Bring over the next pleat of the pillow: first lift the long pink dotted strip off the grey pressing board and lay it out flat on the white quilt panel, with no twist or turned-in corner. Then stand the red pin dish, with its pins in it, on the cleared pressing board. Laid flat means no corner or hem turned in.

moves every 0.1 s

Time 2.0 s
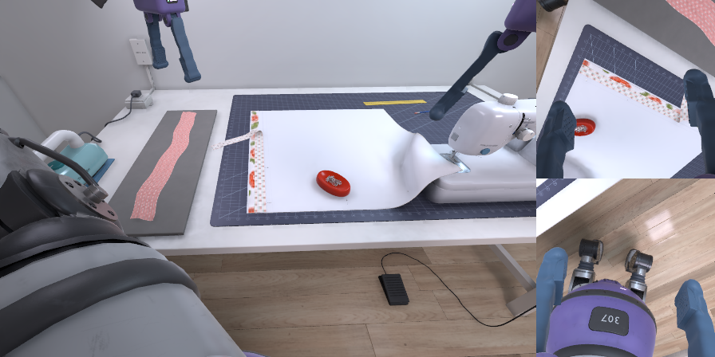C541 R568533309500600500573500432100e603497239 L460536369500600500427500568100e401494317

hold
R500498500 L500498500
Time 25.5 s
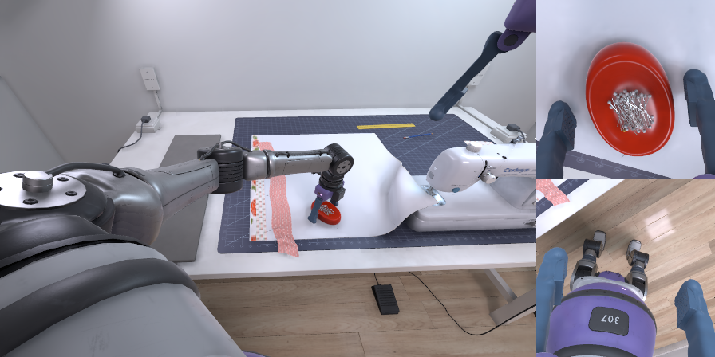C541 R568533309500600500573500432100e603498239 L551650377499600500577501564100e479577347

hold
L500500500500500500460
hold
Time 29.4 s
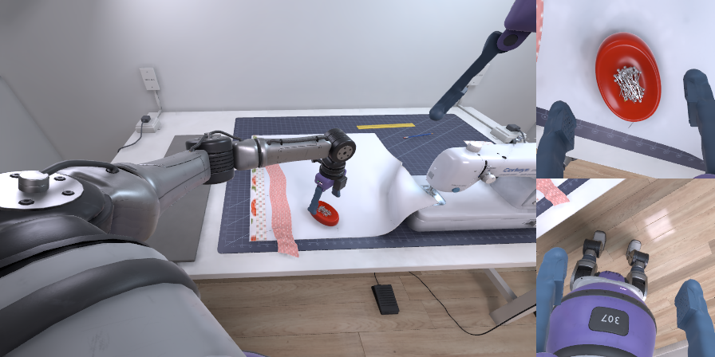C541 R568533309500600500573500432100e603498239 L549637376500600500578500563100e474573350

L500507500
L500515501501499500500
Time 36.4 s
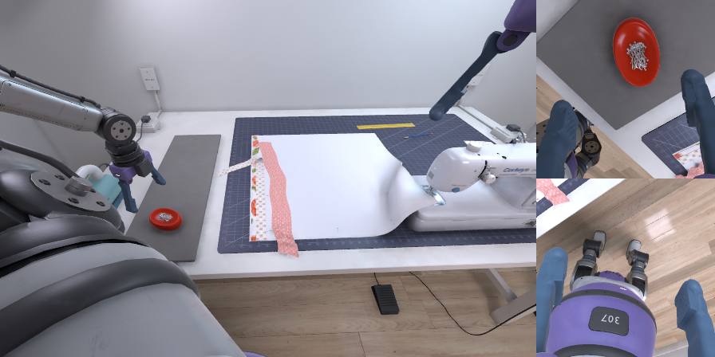C541 R568533309500600500573500432100e603498239 L421616364499600501535500594096e391507313

hold
hold
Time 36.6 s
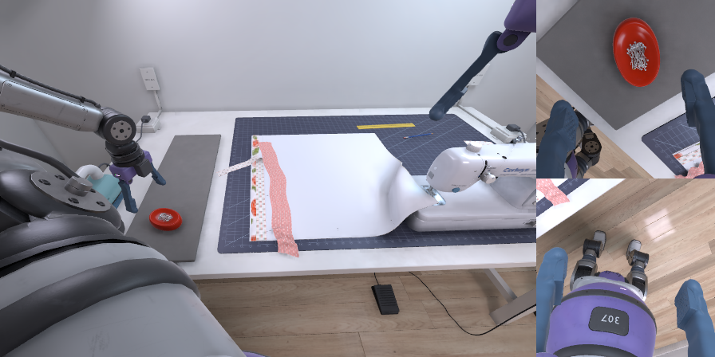C541 R568533309500600500573500432100e603498239 L421616364499600500535500594096e391507313

hold
hold
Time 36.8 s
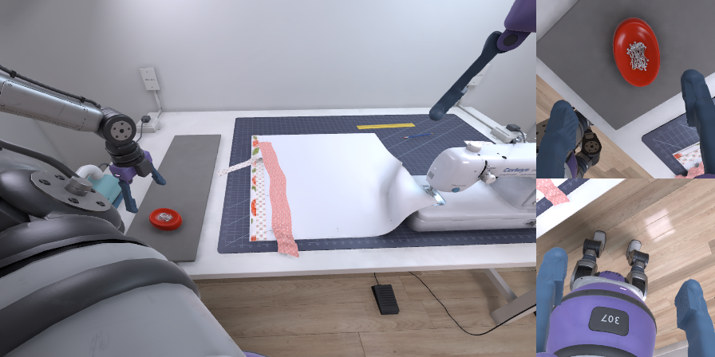C541 R568533309500600500573500432100e603498239 L421616364500600500535500594096e391507313

hold
hold
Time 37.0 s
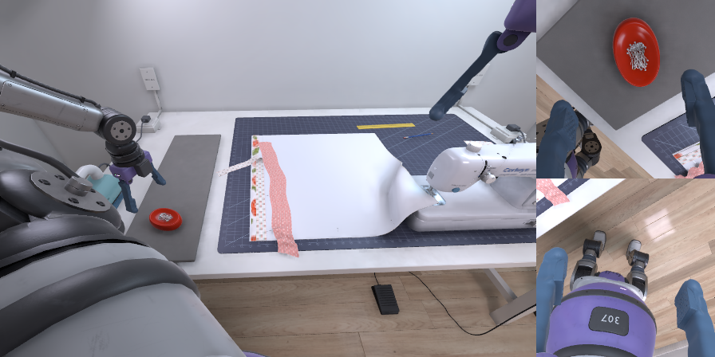C541 R568533309500600500573500432100e603498239 L421616364500600500535500594096e391507313

done
